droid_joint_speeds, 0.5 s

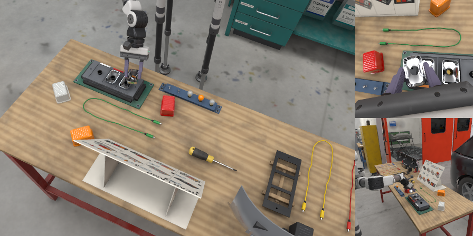R joints 90 107 -98 131 -110 46 49, 696 -143 108, 58 5 -81, 9 -100 1, 45. Torso joints 671. Base. Camera 1458 122 1106, -52 -4 -86, -20 98 8

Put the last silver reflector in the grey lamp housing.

[0.33, 0.00, -0.07, -0.22, 0.10, -0.09, -0.14, 0.62, 0.001, 0.000, 0.000, 0.000]
